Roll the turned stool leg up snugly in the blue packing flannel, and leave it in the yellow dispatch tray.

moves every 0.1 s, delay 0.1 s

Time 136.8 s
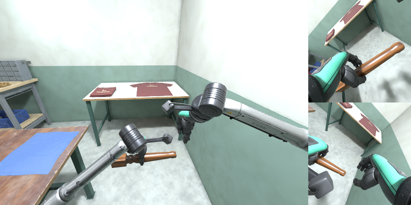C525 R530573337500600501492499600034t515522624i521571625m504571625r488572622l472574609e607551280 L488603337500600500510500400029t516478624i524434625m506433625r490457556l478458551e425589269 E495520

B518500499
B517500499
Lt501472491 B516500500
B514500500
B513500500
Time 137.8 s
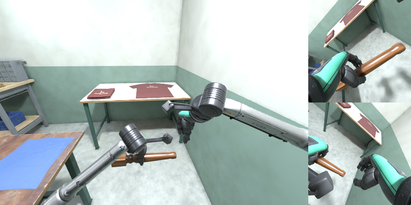C525 R530573337500600500492500600034t515522624i521571625m504571625r488572622l472574609e607551280 L488603337500600500510500400029t515478624i524434625m506433625r490457556l478458551e424589269 E495520

B506500500
B505500500
B504500500
hold
B501499500
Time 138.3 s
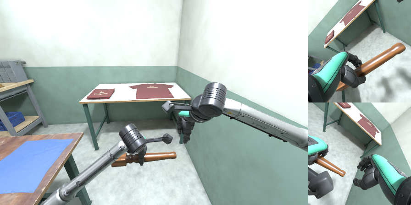C525 R530573337500600501492499600034t515522624i521571625m504571625r488572622l472574609e607551280 L488603337500600500510500400029t515478624i524434625m506433625r490457556l478458551e424589269 E495520

B501499501
B502499503
B505498506
B508496510
B510494514
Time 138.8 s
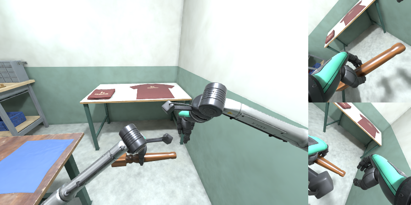C524 R530573337500600501492499600034t515522624i521571625m504571625r488572622l472574609e607551281 L488603337500600500510500400029t515478624i524434625m506433625r490457556l478458551e424589270 E495520

B512492518
B515491522
B518490525
B520489528
B523487532
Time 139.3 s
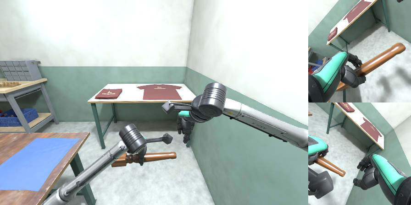C524 R530573337500600501492499600034t515522624i521571625m504571625r488572622l472574609e607551280 L488603337500600500510500400029t515478624i524434625m506433625r490457556l478458551e424589270 E495520

B525486535
B527485538
B529484541
B532483544
B534482546
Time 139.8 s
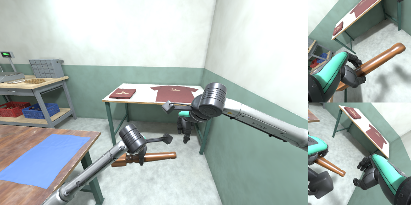C524 R530573337500600501492499600034t515522624i521571625m504571625r488572622l472574609e607551280 L488603337500600500510500400029t515478624i524434625m506433625r490457556l478458551e424589270 E495520

B535481548
B537480551
B539480553
B540479555
B541478557
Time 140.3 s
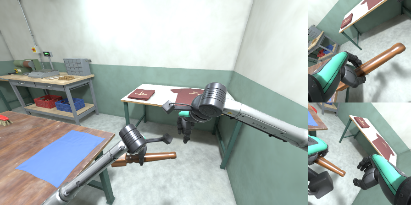C524 R530573337500600501492499600034t515522624i521571625m504571625r488572622l472574609e607551280 L487603337500600500510500400029t515478624i524434625m506433625r490457556l478458551e424589270 E495520

B542477559
B543477559
B544477560
B545477561
B545477562
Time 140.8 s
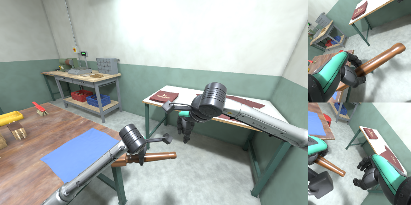C524 R530573337500600501492499600034t515522624i521571625m504571625r488572622l472574609e607551280 L487603337500600500510500400029t515478624i524434625m506433625r490457556l478458551e424589269 E495520

Lt503472492 B545476563
B546476563
B546476563
B545477562
B545477562
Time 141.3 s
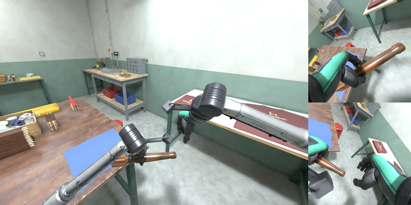C524 R530573337500600501492499600034t515522624i521571625m504571625r488572622l472574609e607551280 L487603337500600500510500400029t515478624i524434625m506433625r490457556l478458551e424589269 E495520

B544477561
B543477560
B543477559
B542478557
B540479555
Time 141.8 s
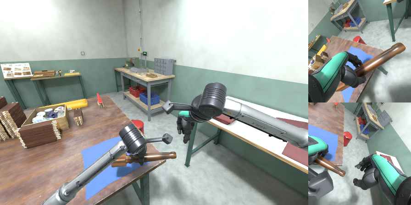C524 R530573337500600501492499600034t515522624i521571625m504571625r488572622l472574609e607551280 L487603337500600500510500400029t515478624i524434625m506433625r490457556l478458551e424589269 E495520

B539479554
B538480552
B536481550
B534481548
B532482545
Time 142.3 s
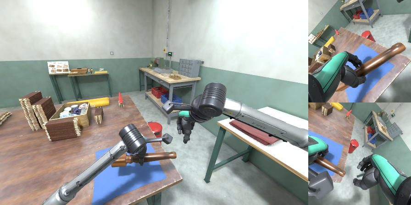C525 R530573337500600500492500600034t515522624i521571625m504571625r488572622l472574609e607551280 L487603337500600500510500400029t515478624i524434625m506433625r490457556l478458551e424589269 E495520

B531484542
B529485539
B526485536
B523486533
B521488530
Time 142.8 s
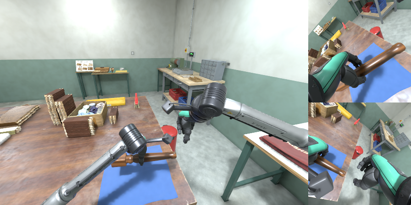C525 R530573337500600500492500600034t515522624i521571625m504571625r488572622l472574609e607551279 L488603337500600500510500400029t515478624i524434625m506433625r490457556l478458551e424589269 E495520

B519490527
B517491523
B514492519
B511493516
B508495512
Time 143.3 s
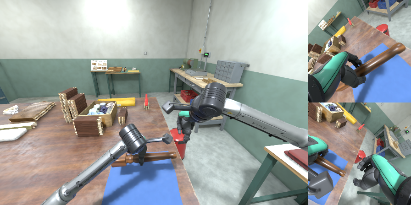C525 R530573337500600500492500600034t515522624i521571625m504571625r488572622l472574609e607551279 L488603337500600500510500400029t515478624i524434625m506433625r490457556l478458551e425589269 E495520

B506497508
B503498505
hold
hold
hold
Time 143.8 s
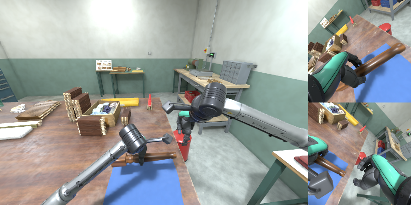C525 R530573337500600500492500600034t515522624i521571625m504571625r488572622l472574609e607551280 L488603337500600500510500400029t515478624i524434625m506433625r490457556l478458551e425589269 E495520

hold
hold
E500501
E504516
E512545
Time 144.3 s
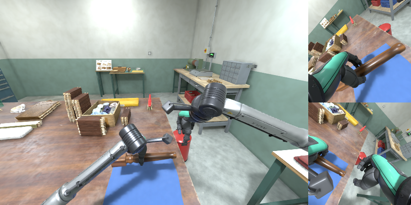C525 R530573337500600501492499600034t515522624i521571625m504571625r488572622l472574609e607551280 L488603337500600500510500400029t515478624i524434625m506433625r490457556l478458551e424589269 E495520

E521578
E527600
E528602
E523583
hold
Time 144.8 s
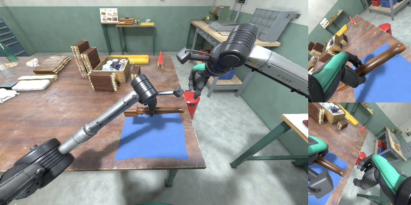C546 R542564337500600501503499600034t515522624i521571625m504571625r488572622l472574609e612543272 L499594341500600500499500400029t515478624i524434625m506433625r490457556l478458551e429580281 E501542

hold
hold
hold
hold
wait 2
L499504501t504471491m500512496
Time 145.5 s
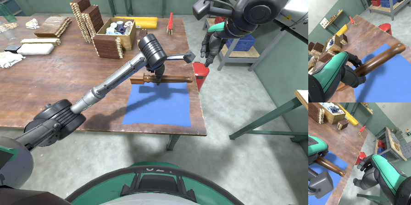C556 R547561338500600501508499600034t515522624i521571625m504571625r488572622l472574609e614539269 L505591344500600500494500400029t515478624i524434625m506433625r490457556l478458551e432577287 E504552

L498510503
L498518506
L497525508
L496532509
L496535508
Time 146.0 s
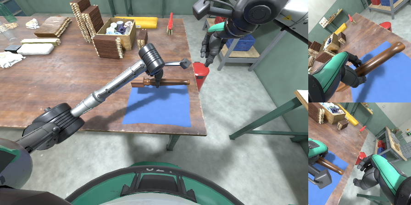C556 R547561338500600501508499600034t515522624i521571625m504571625r488572622l472574609e614539269 L504600347500600500494500400029t516478624i524434625m506433625r490457556l478458551e431578285 E504552

L497532505
L498525504
L500516502
L500509500
L500504499
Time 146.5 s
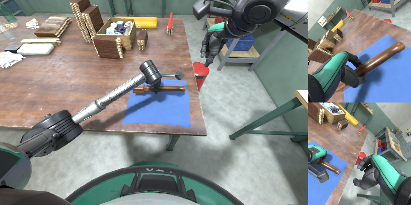C556 R547561338500600501508499600034t515522624i521571625m504571625r488572622l472574609e614539269 L503614350500600500494500400029t516478624i524434625m506433625r490457556l478458551e430582281 E504552

hold
hold
hold
L500503500500501499500
L500508500500502499500
L500513500500502500500
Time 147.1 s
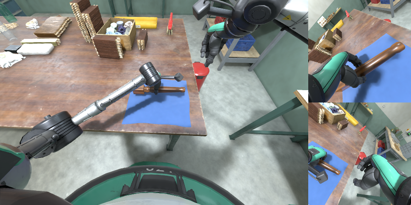C556 R547561338500600501508499600034t515522624i521571625m504571625r488572622l472574609e614539269 L503616350500600500493500400029t516478624i524434625m506433625r490457556l478458551e429582281 E504552

L499515500500502500500
L499512500e497500499
L500507500
L500502500
Lt502471491
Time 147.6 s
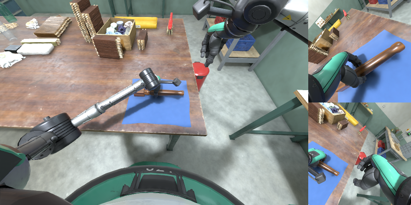C556 R547561338500600501508499600034t515522624i521571625m504571625r488572622l472574609e614539269 L503622350500600500491500400029t516478624i524434625m506433625r490457556l478458551e428583279 E504552

hold
hold
Lt501485497i499508498m500506498
Lt501500500i500500501m500501500
Lt500501500i500499500m500499500
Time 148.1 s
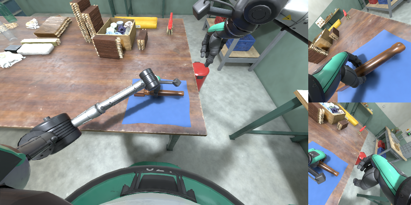C556 R547561338500600501508499600034t515522624i521571625m504571625r488572622l472574609e614539269 L503622350500600500491500400030t516479624i524434625m506433625r490457556l478458551e428583279 E504552

Lt500501500i500499500m500499500
Lt500501499i500498499m500498499
Lt500502500i500498500m500497500
L500500499t500506500i500491500m500491500r500502503l501502502
Lt500510500i500486500m500487500r500503504l501502503
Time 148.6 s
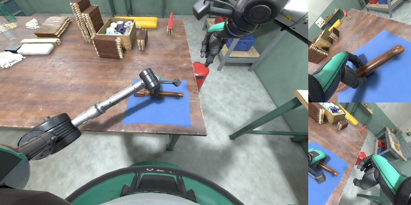C556 R547561338500600501508499600034t515522624i521571625m504571625r488572622l472574609e614539269 L503622350500600500491500400038t516482624i524430626m506429625r490457556l478458551e428583279 E504552

Lt499508500i500487500m500488500r500502507l500502505
Ll500501504
Lm500498500r500500504
Ll501500502
Lt500499500r500500502
Ll501500502
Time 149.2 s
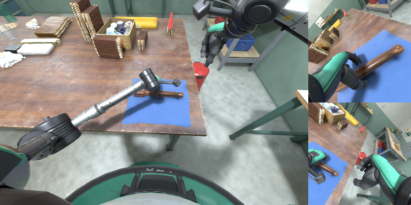C556 R547561338500600501508499600034t515522624i521571625m504571625r488572622l472574609e614539269 L503622350500600500491500400061t515492624i524416626m506416625r490460564l479461558e428583279 E504552

L500499500l500500502
Ll500500501
L499496500
L499491500
L499482500
L500472500
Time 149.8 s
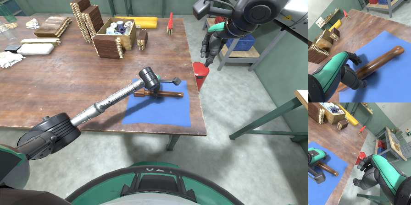C556 R547561338500600501508499600034t515522624i521571625m504571625r488572622l472574609e614539269 L502620350500600500491500400060t515491624i524416626m506416625r490460566l479461559e428583280 E504552

L500469500
L500474500499501500500
L500484500
hold
hold
